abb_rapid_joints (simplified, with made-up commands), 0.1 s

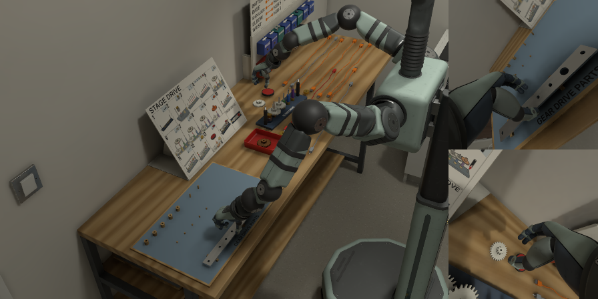R joints 115 10 41 69 44 -3 -14, 671 -148 109, 1 1 -100, 98 -20 0, 37, tips 13 15 104, 20 64 105, 5 64 105, -8 34 55. L joints 147 48 -49 96 -33 -8 -52, 390 563 45, 0 0 -100, -100 -2 0, 42, tips 13 -12 104, 20 -67 105, 5 -67 105, -9 -34 55. Torso joints 745. Base. Camera -241 1445 1203, 46 -64 -62, -84 -53 -7
T_ROB_R: MoveAbsJ [115.3,9.6,40.6,69.0,43.8,-2.6,-13.6], v10, fine, tool0;
T_ROB_R: g_MoveTo 36.7;
T_ROB_R: Set_thumb [12.7,14.6,104.2];
T_ROB_R: Set_index [19.9,63.8,105.0];
T_ROB_R: Set_middle [5.1,64.0,104.6];
T_ROB_R: Set_ring [-8.4,33.9,55.0];
T_ROB_L: MoveAbsJ [147.1,48.1,-49.0,96.1,-32.9,-7.6,-52.4], v10, fine, tool0;
T_ROB_L: g_MoveTo 42.5;
T_ROB_L: Set_thumb [12.6,-11.7,104.5];
T_ROB_L: Set_index [19.9,-66.8,104.9];
T_ROB_L: Set_middle [5.1,-66.9,105.1];
T_ROB_L: Set_ring [-8.6,-33.9,55.4];
Set_torso [744.6];
Set_base [0.0,0.0,0.0];

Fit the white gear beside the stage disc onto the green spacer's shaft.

T_ROB_R: MoveAbsJ [108.2,6.0,38.8,60.0,43.0,-2.8,-11.8], v400, fine, tool0;
T_ROB_R: g_MoveTo 36.9;
T_ROB_R: Set_thumb [12.9,14.0,104.1];
T_ROB_R: Set_index [20.0,64.4,104.6];
T_ROB_R: Set_middle [5.4,64.4,104.6];
T_ROB_R: Set_ring [-8.4,33.8,54.7];
T_ROB_L: MoveAbsJ [147.3,48.0,-49.2,96.2,-33.0,-7.6,-52.4], v10, fine, tool0;
T_ROB_L: g_MoveTo 42.6;
T_ROB_L: Set_thumb [12.7,-11.5,104.4];
T_ROB_L: Set_index [19.9,-66.7,104.9];
T_ROB_L: Set_middle [5.8,-67.5,105.0];
T_ROB_L: Set_ring [-8.5,-33.9,55.5];
